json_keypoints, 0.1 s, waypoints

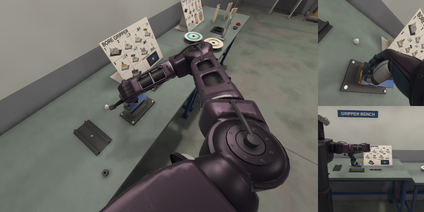R 486 -122 98, -11 1 -99, 99 -7 -11, 23, tips 13 19 105, 19 55 105, 4 54 106, -8 33 51, -18 33 46. Base. Camera 109 -44 617, 45 -33 -83, -60 -80 0
{"arm": {"points": [498.1, -122.8, 217.6, 464.3, -120.3, 100.5, 506.7, -123.2, 96.0], "thumb": [13.2, 19.1, 104.5], "index": [18.9, 54.8, 105.3], "middle": [3.7, 54.1, 105.5], "ring": [-7.8, 33.4, 51.1], "little": [-17.8, 32.9, 46.0]}, "base": [0.0, 0.0, 0.000]}

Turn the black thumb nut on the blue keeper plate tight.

{"arm": {"points": [497.7, -117.0, 218.0, 463.2, -131.5, 101.4, 508.1, -112.8, 96.0], "thumb": [13.2, 16.6, 104.0], "index": [19.0, 57.8, 104.8], "middle": [3.2, 56.8, 105.0], "ring": [-7.9, 33.4, 51.4], "little": [-17.4, 32.8, 45.8]}, "base": [0.0, 0.6, -0.001]}
